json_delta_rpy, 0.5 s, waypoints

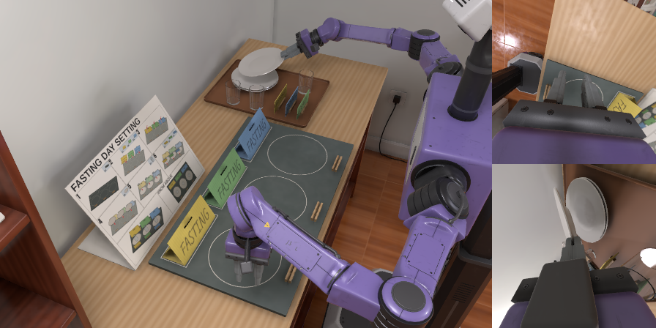R 642 -554 132, 80 27 -53, -50 -17 -85, 4. L 427 447 164, -4 10 -99, 99 11 -3, 32. Base. Camera 228 1014 1094, 25 -68 -69, -94 -34 0

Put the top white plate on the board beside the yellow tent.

{"right": {"position": {"x": -37.4, "y": 186.9, "z": 42.0}, "rotation": {"roll": 0.0, "pitch": -0.5, "yaw": 16.8}, "grip": 0.00}, "left": {"position": {"x": -0.5, "y": 0.6, "z": 0.0}, "rotation": {"roll": -0.1, "pitch": 0.0, "yaw": 0.0}}}
